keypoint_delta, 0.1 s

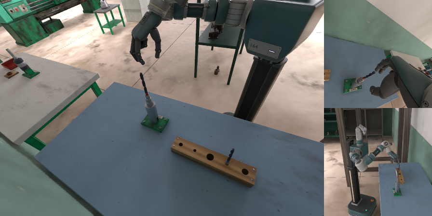R -83 274 487, -3 100 -2, -89 -3 -45, 45, tips 15 17 125, 23 76 126, 6 77 126, -10 40 66, -21 39 60. Base. Camera 1431, -10 75 66, 99 13 0

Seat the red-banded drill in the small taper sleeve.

R522492508504501503496501498t499500500i500500500m500499500r500500500l500500500 B500500500
